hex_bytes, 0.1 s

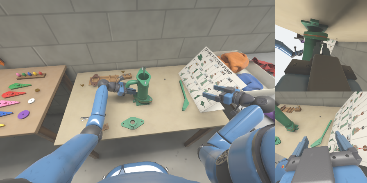R 437 516 424, -46 50 74, 85 -1 53, 94. L -25 640 517, 88 47 11, -13 0 99, 12. Base. Camera 716, 0 78 63, 100 0 0

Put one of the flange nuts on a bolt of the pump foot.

8008008008008008000007FF7FF80189780884EE86800800800
